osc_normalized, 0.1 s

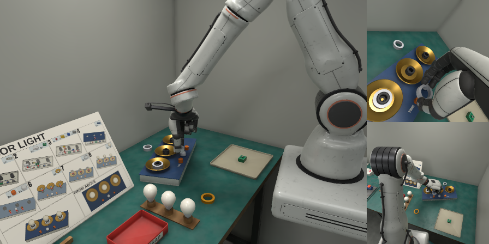R 576 -92 104, 1 0 -100, 40 -92 0, 33, tips 22 38 176, 33 91 177, 8 93 177, -14 61 79, -31 60 72. Base. Camera 151 775 594, 39 -84 -37, -91 -41 -1

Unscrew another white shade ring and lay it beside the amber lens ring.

[-0.103, 0.046, -0.001, -0.001, -0.001, -0.194, 0.74, 0.000, 0.000, 0.000, 0.000, 0.000, 0.000, 0.000, 0.000, 0.000, 0.000, 0.000, 0.000, 0.000, 0.000, 0.000, 0.000, 0.000, 0.000]
